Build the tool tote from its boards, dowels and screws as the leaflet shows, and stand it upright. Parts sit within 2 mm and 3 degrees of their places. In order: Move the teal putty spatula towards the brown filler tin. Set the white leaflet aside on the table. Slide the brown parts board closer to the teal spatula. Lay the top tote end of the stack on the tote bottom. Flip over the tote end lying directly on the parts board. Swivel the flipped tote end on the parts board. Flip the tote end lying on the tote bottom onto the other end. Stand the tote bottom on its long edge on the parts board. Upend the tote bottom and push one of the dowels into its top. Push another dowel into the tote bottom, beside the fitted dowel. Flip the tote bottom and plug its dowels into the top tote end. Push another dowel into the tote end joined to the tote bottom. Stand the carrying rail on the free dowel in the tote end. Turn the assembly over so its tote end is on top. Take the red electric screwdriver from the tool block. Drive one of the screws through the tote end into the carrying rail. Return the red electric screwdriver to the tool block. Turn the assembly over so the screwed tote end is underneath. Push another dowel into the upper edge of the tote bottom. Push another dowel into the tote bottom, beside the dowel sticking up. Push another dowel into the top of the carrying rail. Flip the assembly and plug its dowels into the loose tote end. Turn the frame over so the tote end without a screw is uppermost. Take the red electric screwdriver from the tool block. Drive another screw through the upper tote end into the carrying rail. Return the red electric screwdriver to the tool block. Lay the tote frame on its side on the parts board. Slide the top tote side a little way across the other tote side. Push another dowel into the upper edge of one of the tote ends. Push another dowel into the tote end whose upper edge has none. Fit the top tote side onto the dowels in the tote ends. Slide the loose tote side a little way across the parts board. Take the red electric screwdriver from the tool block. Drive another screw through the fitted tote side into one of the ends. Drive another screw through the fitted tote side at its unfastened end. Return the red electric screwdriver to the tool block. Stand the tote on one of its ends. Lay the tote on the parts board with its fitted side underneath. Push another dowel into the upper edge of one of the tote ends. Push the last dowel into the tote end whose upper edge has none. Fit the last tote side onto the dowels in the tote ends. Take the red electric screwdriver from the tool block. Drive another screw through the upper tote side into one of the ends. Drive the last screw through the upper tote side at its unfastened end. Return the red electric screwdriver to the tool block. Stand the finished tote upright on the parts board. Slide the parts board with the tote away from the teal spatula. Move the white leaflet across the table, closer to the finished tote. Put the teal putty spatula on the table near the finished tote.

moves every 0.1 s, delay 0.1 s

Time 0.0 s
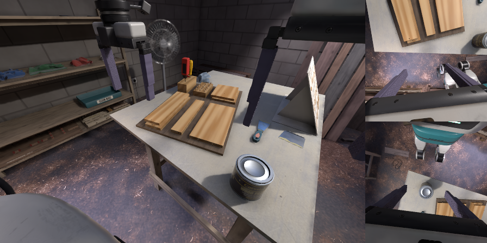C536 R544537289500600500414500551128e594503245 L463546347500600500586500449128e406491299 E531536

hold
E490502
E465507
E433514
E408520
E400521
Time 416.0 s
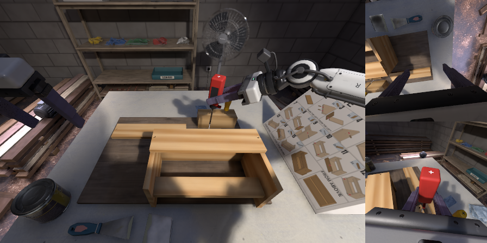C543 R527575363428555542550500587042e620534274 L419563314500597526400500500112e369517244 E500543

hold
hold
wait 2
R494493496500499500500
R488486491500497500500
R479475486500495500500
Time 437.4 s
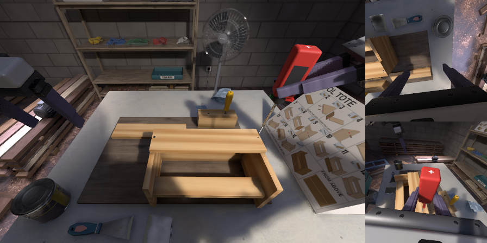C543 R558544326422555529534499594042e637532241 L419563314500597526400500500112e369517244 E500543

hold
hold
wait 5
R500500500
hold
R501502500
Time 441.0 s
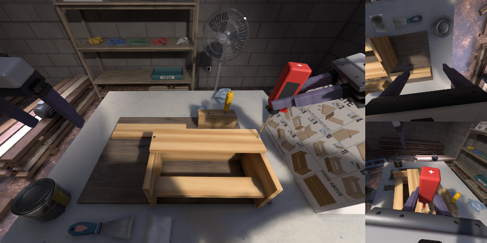C543 R559552326421554529534499594042e637534239 L419563314500597526400500500112e369517245 E500543

R500515500498500499500
R500517500
R500519500
R500520501
R499521501
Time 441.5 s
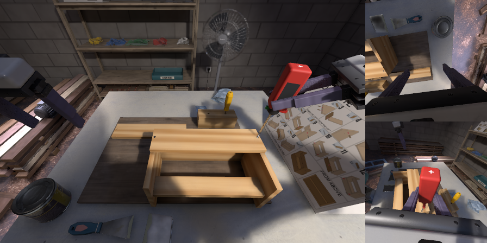C542 R559552327421553530534498594042e638534239 L419563314500596526400500500112e369517245 E500543

R499521501
R499521501
hold
R499521501
hold
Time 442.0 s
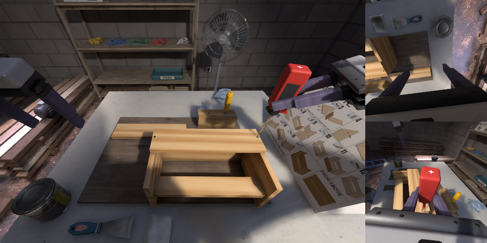C542 R559553326421554529534499594042e638535239 L419563314500596526400500500112e369517245 E500543

hold
R498521502
hold
hold
R499521501
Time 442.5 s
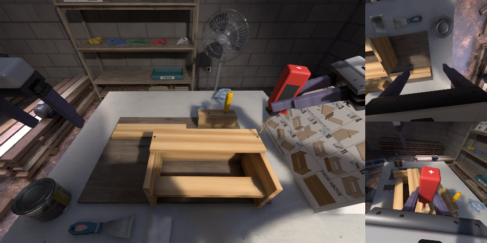C542 R559553327421554529534499594042e638535239 L419563314500596526400500500112e369517245 E500543

hold
hold
R498521502
hold
hold
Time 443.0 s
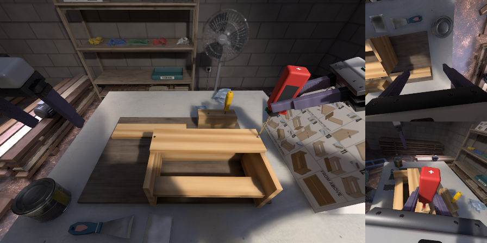C542 R559554326421554529534499594042e638535239 L419563314500596526400500500112e369517245 E500543

hold
R499521501
hold
hold
hold
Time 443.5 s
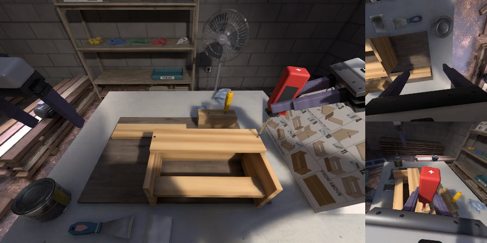C542 R559554326421554529534499594042e638535238 L419563314500596526400500500112e369517245 E500543

R498520502
R499520502
R499521502
hold
hold
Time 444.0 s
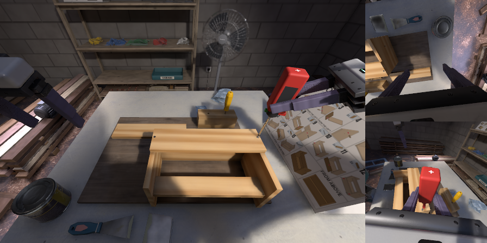C542 R559555326421554529533499594042e638535239 L419563314500596526400500500112e369517245 E500543

hold
R499521501
hold
hold
R498521502
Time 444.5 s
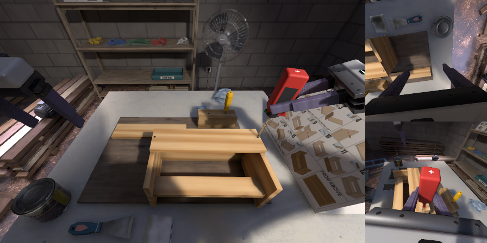C542 R559555326421554529533499594042e638535238 L419563314500596526400500500112e369517245 E500543

hold
hold
R499521502
hold
hold
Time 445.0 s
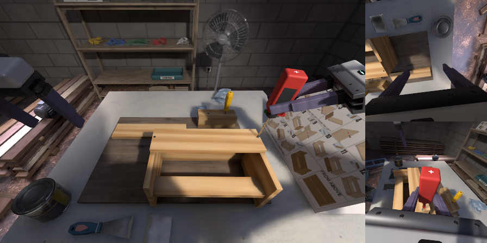C542 R559555327421554529533499594042e638535239 L419563314500596526400500500112e369517245 E500543

R499521501
hold
hold
R499521502
R499521502
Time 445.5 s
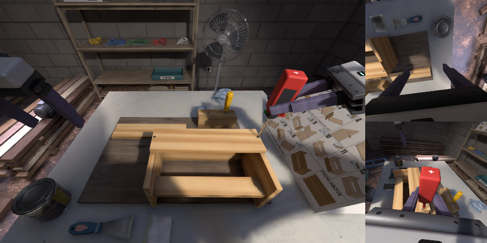C542 R559556326421554529533499594042e638535238 L419563314500596526400500500112e369517245 E500543

hold
R499521502
R499521502
R499521502
hold
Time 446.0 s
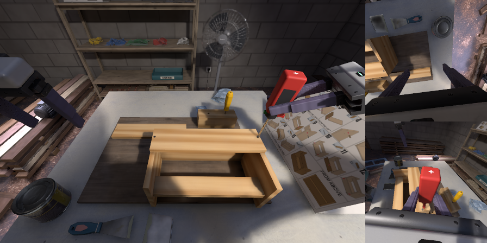C542 R559556327421554528533499594042e638535239 L419563314500596526400500500112e369517245 E500543

R499522501
hold
hold
hold
hold
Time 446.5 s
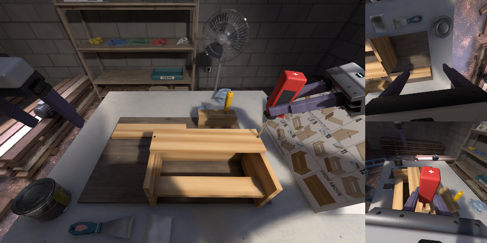C542 R559557326421554528533498594042e638535238 L419563314500596526400500500112e369517245 E500543

hold
hold
R499521502
hold
hold
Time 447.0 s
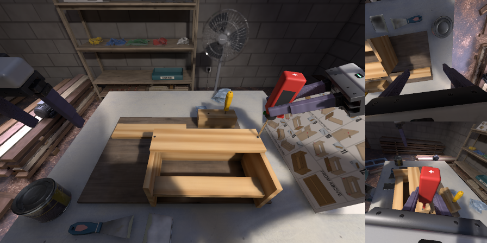C542 R559557326421554528533499595042e638535238 L419563314500596526400500500112e369517245 E500543

R500521502
hold
hold
R499521502
hold
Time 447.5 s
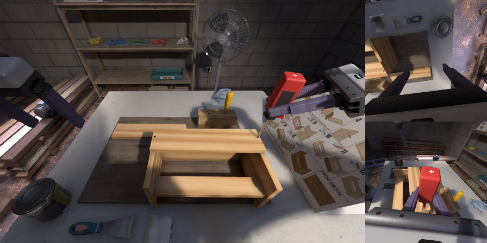C542 R559557326420554528532499595042e638535239 L419563314500596526400500500112e369517245 E500543

hold
hold
hold
R500521502
hold
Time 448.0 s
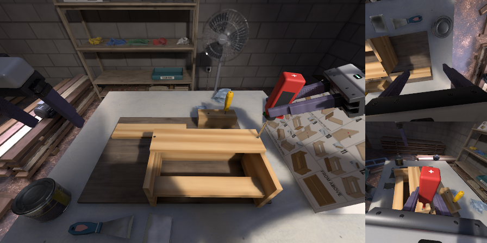C542 R559558326421554528532499595042e638535239 L419563314500596526400500500112e369517245 E500543

hold
R499520502
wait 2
R499517502
R500514501
R500508501
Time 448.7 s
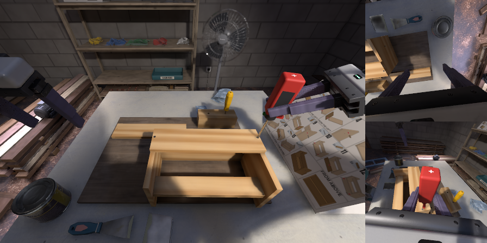C542 R559558326421554528532499595042e638535238 L419563314500597526400500500112e369517245 E500543

R500501501
R500494500
R501487499
R501481498
R499479501
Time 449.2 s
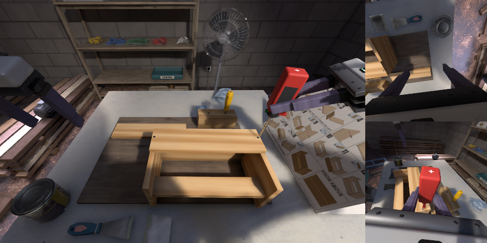C543 R559554326422555528534500594042e637535238 L419563314500597526400500500112e369517244 E500543

R496477508501504500500
R492474517501508500500
R487471529502514499500
R482471540502519499500
R479472546502522500500e488479529
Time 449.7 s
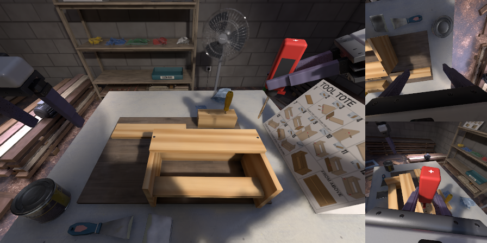C543 R555540336428556541549498587042e636531244 L419563314500597526400500500112e369517244 E500543

R479477549502524500500
R480488549502525499500
R481501547502525500500
R483515544502524501500
R484527540502523501500
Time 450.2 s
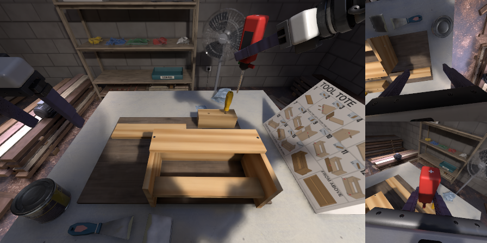C543 R543535362454556569582496557042e626520262 L419563314500597526400500500112e369517244 E500543

R486538538501523501500
R487545537500523502500
R488549535500522502500
R488548533500521501500e459512537
R490543526500517501500e462512530
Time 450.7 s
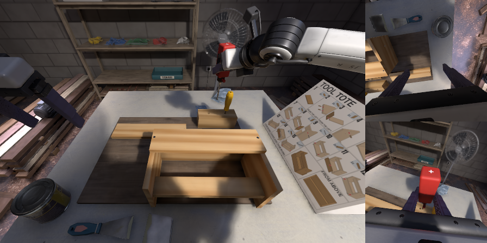C543 R536557382486555582598499518042e609520282 L419563314500597526400500500112e369517244 E500543

R493537518500513501500
R498531510500508500500
R500525504
R501516501
R500509500
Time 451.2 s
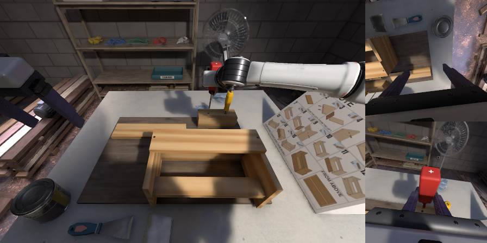C543 R533575390499555583600500501042e596527292 L419563314500597526400500500112e369517244 E500543

hold
R500501499
hold
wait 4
R500501500
R501504500501500500500
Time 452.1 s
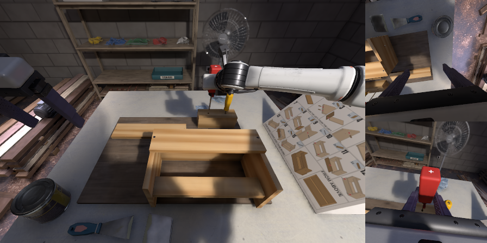C543 R533576390499555583600500501042e596528293 L419563314500597526400500500112e369517244 E500543

R501508500
R501510500501500501500
R500509500
R500507500
R500505499
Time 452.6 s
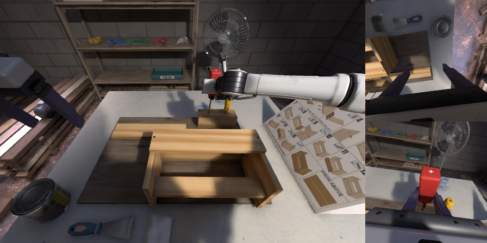C543 R533581390499554584600500501042e596531293 L419563314500597526400500500112e369517244 E500543

R500504499
R500502500
hold
hold
hold
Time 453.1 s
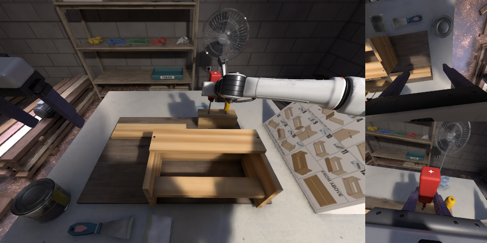C543 R533583390499555584600500501042e596532293 L419563314500597526400500500112e369517244 E500543

R500502500
R500506500e498499501
R500512500e498502501
R500516500
R500520500
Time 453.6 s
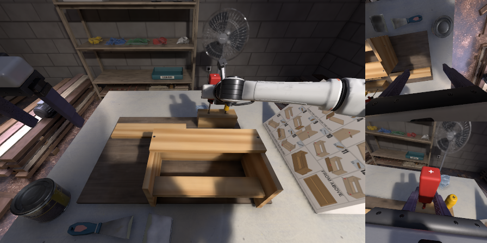C543 R533586390499555584600500501042e596532293 L419562314500597526400500500112e369516244 E500543

R500519500
R500516500
R500512500
R500507500
R500504500500500500522
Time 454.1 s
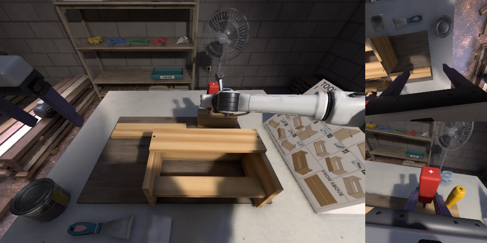C543 R533595390499555584600500501042e595538294 L419562314500597526400500500112e369516244 E500543

R500502500
hold
hold
hold
hold
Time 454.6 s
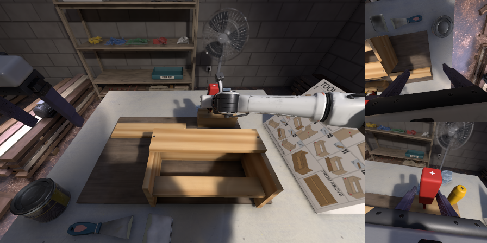C543 R533596390499555584600500501064e595539294 L419562314500597526400500500112e369516244 E500543

hold
hold
R500498497 L508502496499503500471
R500495492 L519504490497508501500
R501491487 L534507483495514502500
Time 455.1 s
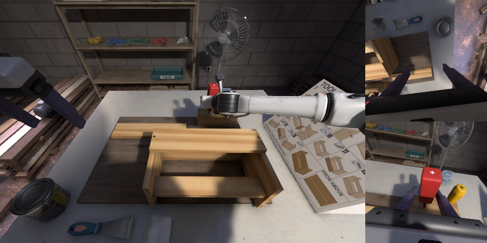C543 R533596389499555584600500501064e595539294 L422563313501597525400500504112e369516245 E500543

R501489482 L546509476493518501500e512483519
R500487479 L551510473492520501500e517479523
R500485479 L552511472492521501500e521478526
R502486477499500500500 L552511472492522501500
R505486474498499501500 L552511473492522501500
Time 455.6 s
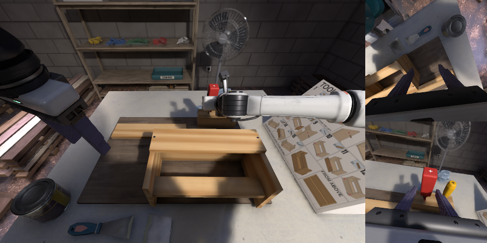C543 R534589378499555584600501501064e600536291 L447569300503599511408499539083e377507256 E500543

R511488469495497504500e526486481 L553511475492522501500
R517489464491494506518e536487471 L554511478493522501500
R524490459487492508500e544489459 L554511483495523501500
R529492455484491510500e547490448 L553512488496524500500
R531491452483489512500 L554513495498525500500
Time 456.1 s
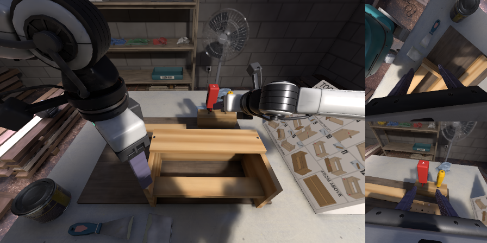C543 R543583358485566574599512510064e617530278 L476575288501600498433502574083e399498276 E500543

R531490451483489512500 L555513501500526500500
R532489451484489512500 L555514506501527499500e555506523
R531489451483489512500 L554514509502527498500
R531488451483489512500 L552514510502526498500
R531487450483489512500 L549512511502524498500
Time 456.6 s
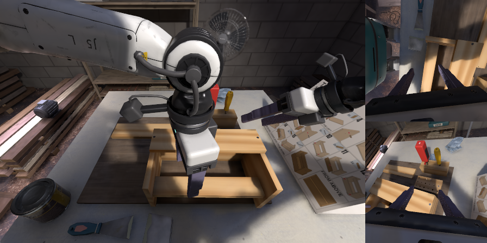C543 R560577331457578545590538521082e636532245 L506583290499600498477502597083e430501291 E500543

R532487450483489512500 L536509509502518499500
R532486450483489512500 L522506505502511499500
R531487452484489511500 L510502504502505499500
R528488457485490510500 L503500502
R521491468488492508500 L500500501500500499500
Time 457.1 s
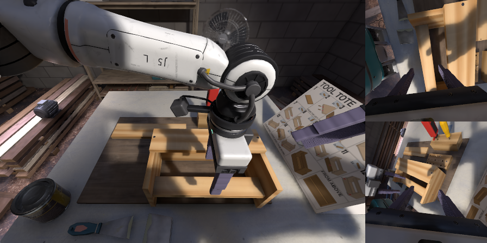C543 R578570304434575511575562523082e639537227 L520586293499600500501500600083e446506294 E500543

R514494480493495505500
R507497491496498502500
hold
hold
hold
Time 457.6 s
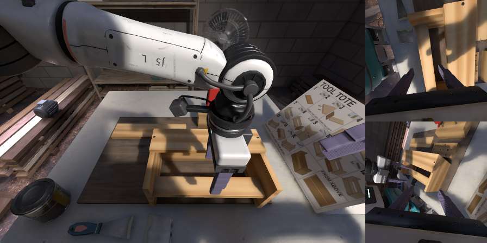C543 R583568297429571500569569521082e639538224 L520586293500600500501500600083e446506294 E500543

hold
hold
R500500500
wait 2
L501503500
L501507501
L500513501
L500519501
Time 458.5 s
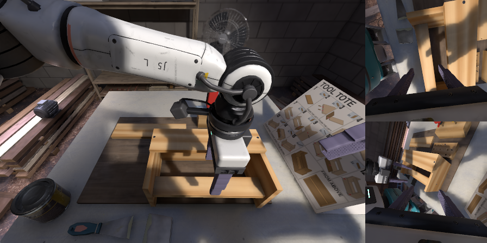C543 R583568297429571500569569521082e639538224 L520588293500600500501500600083e446507294 E500543

L501523501
L501526501
L500529501500499500500
L500531500
L500532500
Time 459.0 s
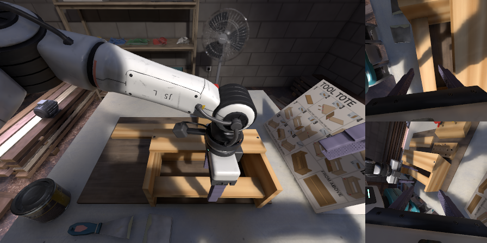C543 R583568297429571500569569521082e639538224 L520603294500600500500500600083e448513297 E500543

L500531500e506513503
L500525500e505509502
L501516500
L500508500
hold
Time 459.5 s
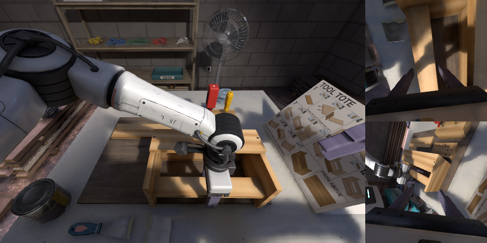C543 R583568297429571500569569521082e639538224 L520616293500600500500500600083e451520298 E500543

hold
L500499500500500500460
L500500500500500500460
L500500500500500500460
hold
L500500500500500500460
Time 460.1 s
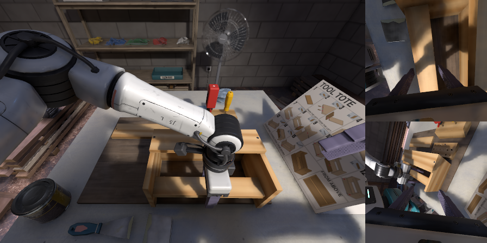C543 R583568297429571500569569521082e639538224 L520617294500600500500500600070e451521298 E500543

L500500500500500500460
L500500500500500500490
L500500500500500500490
L500500500500500500490
hold
hold
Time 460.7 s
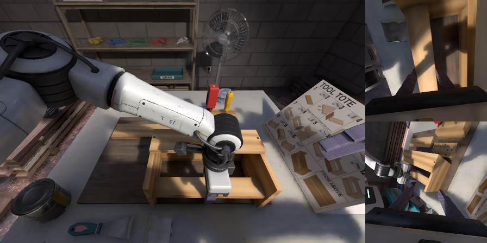C543 R583568297429571500569569521082e639538224 L520617294500600499500501600057e451521298 E500543

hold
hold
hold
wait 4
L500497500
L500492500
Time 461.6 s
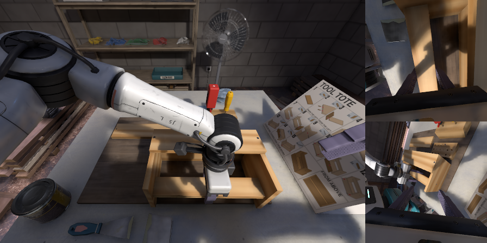C543 R583568297429571500569569521082e639538224 L520617294500600499500501600057e451521298 E500543

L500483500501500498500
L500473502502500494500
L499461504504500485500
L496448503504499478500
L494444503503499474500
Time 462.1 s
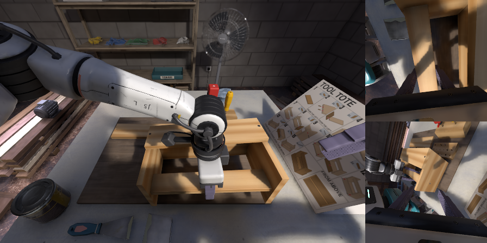C543 R583568297429571500569569521082e639538224 L519604294517598497501503600058e439518298 E500543

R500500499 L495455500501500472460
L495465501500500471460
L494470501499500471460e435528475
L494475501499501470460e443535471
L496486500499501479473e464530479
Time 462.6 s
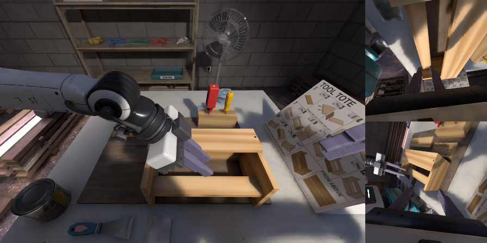C543 R583568297429571500569569521082e639538224 L517581295566575501500499600020e401523288 E500543

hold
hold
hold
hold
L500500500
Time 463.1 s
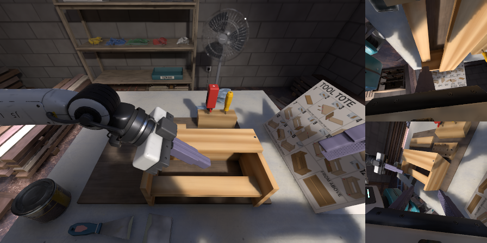C543 R583568297429571500569569521082e639538224 L516579295575566500501500600000e391530283 E500543

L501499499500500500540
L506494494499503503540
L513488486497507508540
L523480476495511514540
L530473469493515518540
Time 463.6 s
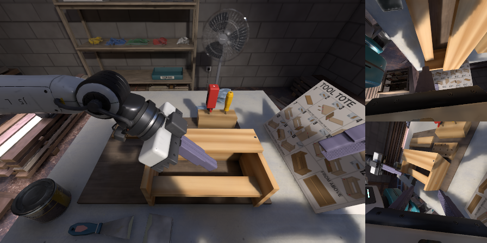C543 R583568297429571500569569521082e639538224 L520575291569572492508504600004e396527286 E500543

L531474468493515519540
L529479473495512518540
L525492484498507517527
L521506496501502516500
L516521510506497514500
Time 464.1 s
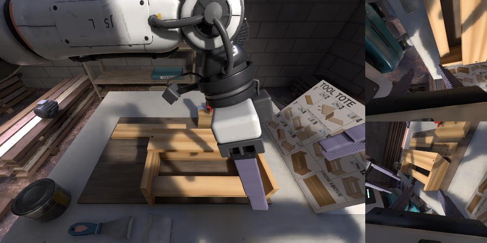C543 R583568297429571500569569521082e639538224 L535565278537589473524519595082e433511296 E500543

L512534521509492513500
L509542530512488511500
L506545533513487509500e527493493
L504535526511490506500e521496494
L502522517507494504500e514500497
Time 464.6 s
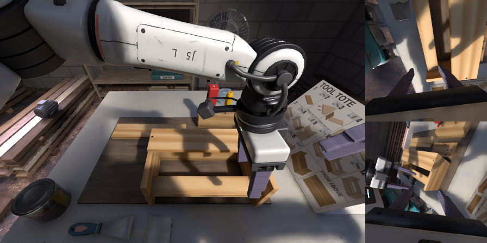C543 R583568297429571500569569521082e639538224 L541585291518598495504505600082e454506293 E500543

L501510508504497501500
L500503503
hold
L500500500500500500500
hold
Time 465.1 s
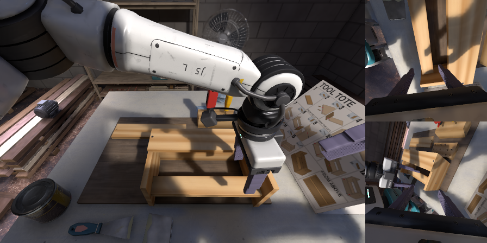C543 R583568297429571500569569521082e639538224 L541589294516599500500500600082e457506292 E500543

hold
hold
L501503500
L501508500
L502515500
L504521501
